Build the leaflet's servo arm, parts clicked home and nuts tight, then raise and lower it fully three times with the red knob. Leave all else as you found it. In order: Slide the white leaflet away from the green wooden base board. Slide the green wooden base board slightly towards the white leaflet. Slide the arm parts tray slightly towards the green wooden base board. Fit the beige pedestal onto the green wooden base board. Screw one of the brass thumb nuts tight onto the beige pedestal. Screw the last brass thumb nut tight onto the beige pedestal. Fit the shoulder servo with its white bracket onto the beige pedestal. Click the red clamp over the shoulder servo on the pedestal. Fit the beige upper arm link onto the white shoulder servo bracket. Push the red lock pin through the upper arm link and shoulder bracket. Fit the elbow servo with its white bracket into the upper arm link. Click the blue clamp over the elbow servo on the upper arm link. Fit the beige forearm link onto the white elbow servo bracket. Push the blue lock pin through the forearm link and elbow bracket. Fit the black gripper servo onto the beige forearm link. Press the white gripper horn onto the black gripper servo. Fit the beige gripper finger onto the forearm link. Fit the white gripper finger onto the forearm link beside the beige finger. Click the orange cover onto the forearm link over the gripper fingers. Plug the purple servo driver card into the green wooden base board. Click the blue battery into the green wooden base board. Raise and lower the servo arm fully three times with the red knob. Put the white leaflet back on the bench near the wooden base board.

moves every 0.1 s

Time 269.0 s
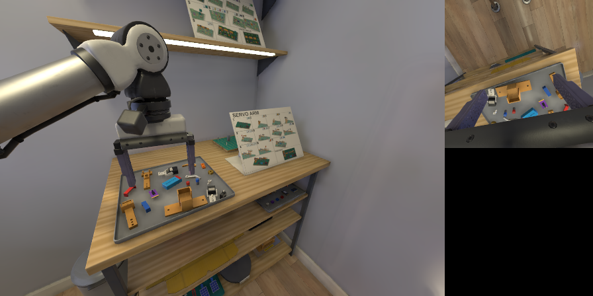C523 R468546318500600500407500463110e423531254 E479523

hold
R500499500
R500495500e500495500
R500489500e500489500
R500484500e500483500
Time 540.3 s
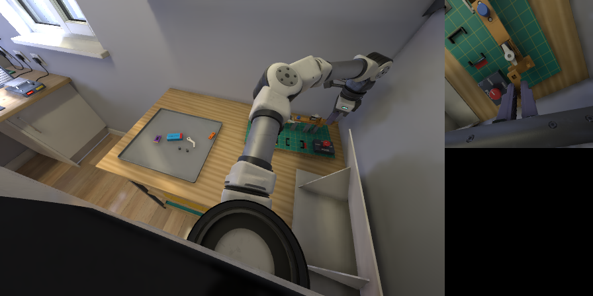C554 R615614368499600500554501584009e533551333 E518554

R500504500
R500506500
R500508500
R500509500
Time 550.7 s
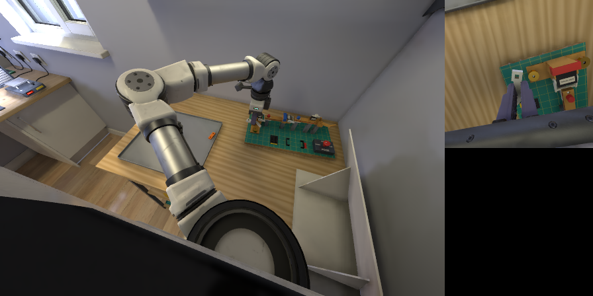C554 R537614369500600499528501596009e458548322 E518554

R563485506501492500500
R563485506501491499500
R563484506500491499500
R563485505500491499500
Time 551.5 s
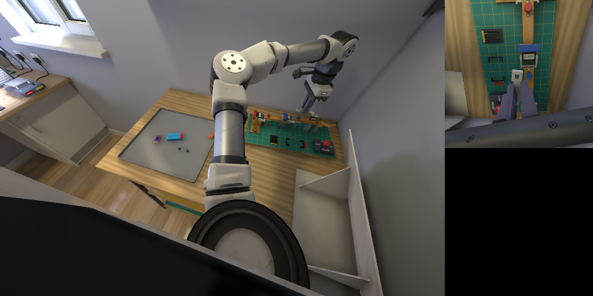C554 R589602375500600499503501600009e505545335 E518554

R563495505500491499500
R563504506501491499500
R555513506501492500500
R543523505501494500500
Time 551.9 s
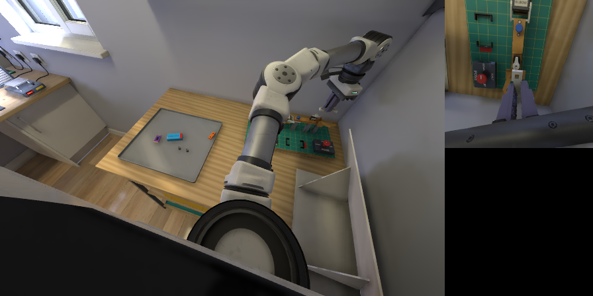C554 R613604377500600499491501600009e532550333 E518554

R526527504501496500500
R511526502
R502518502
hold
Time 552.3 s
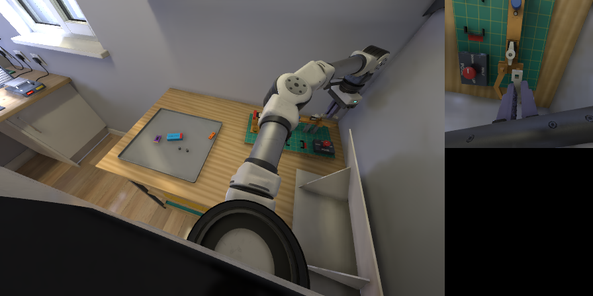C554 R618613377500600500489500599009e540556331 E518554

hold
hold
R499501500500501500500
R499503500
R499504500
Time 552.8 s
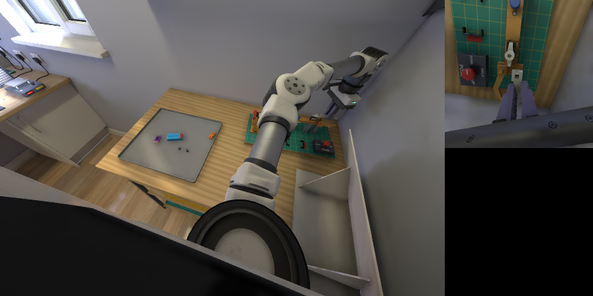C554 R617614377500600500490500599009e540556331 E518554

R499504500
R499503500
R500504500
R500506500
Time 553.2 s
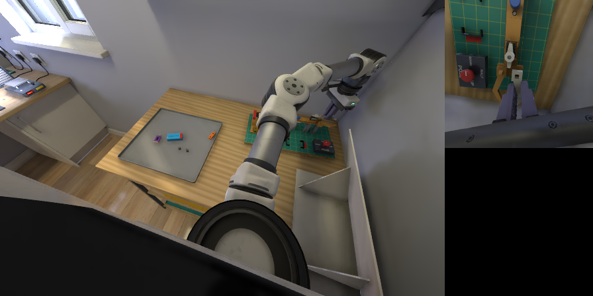C554 R617615377500600500490500599009e540556332 E518554

R500509500
R500510501
R500508500
R500504500
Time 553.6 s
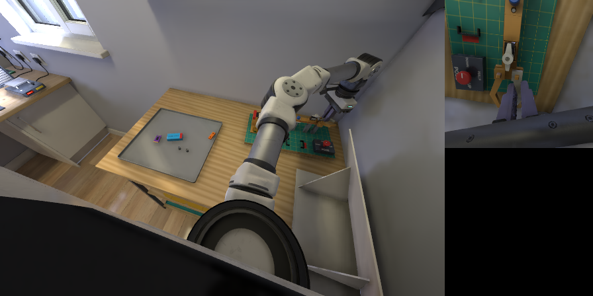C554 R617618377500600500489500599009e540558332 E518554

hold
hold
R500507500
R499511500500500499500
R499513500
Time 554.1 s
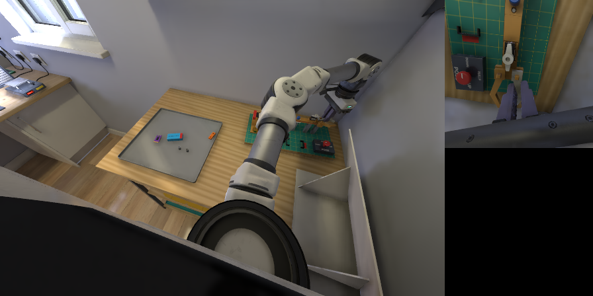C554 R617618378500600500490500599009e540558333 E518554

R500515500
R499515500
R499514500
R499508500
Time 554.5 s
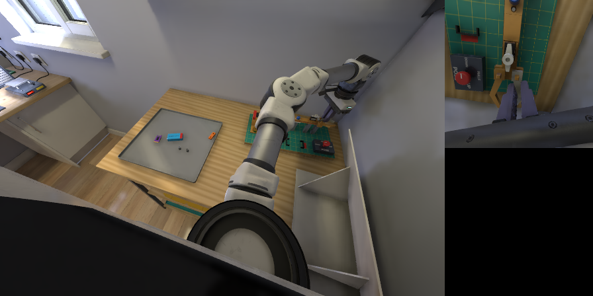C554 R618619378501600500490500599009e539559333 E518554

R499502500499500501500
R499499499
R499496499
hold
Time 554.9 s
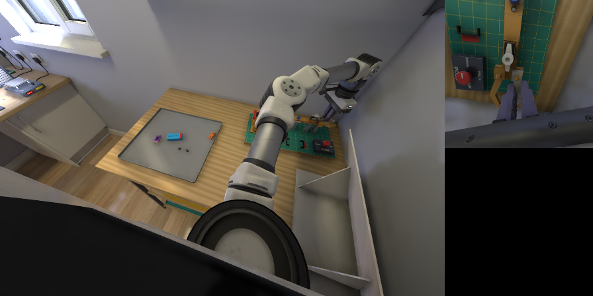C554 R617618377501600500490500599009e539558332 E518554

R499496500
hold
hold
hold
R500503500
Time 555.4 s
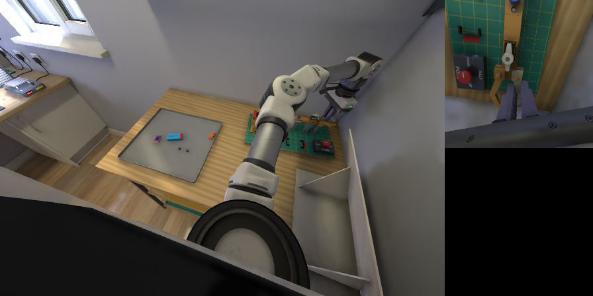C554 R617617377501600499490501599009e539558332 E518554

R500505500
hold
R499502500
hold
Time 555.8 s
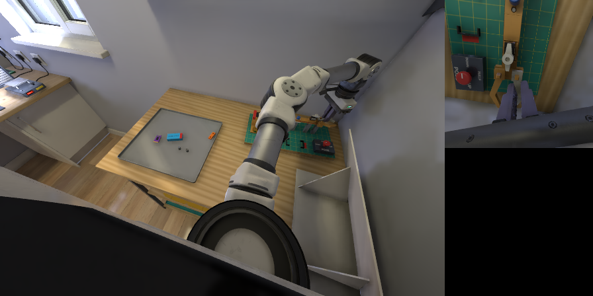C554 R617619377500600500490500599009e539558332 E518554

hold
R499501500500500500517
hold
hold
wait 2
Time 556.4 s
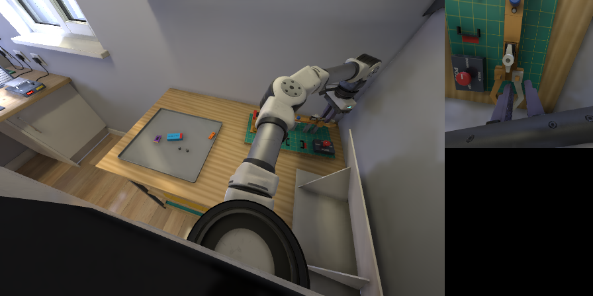C554 R617619377500600500490500599025e539558332 E518554

hold
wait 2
R501497500
R501490500
R497480499
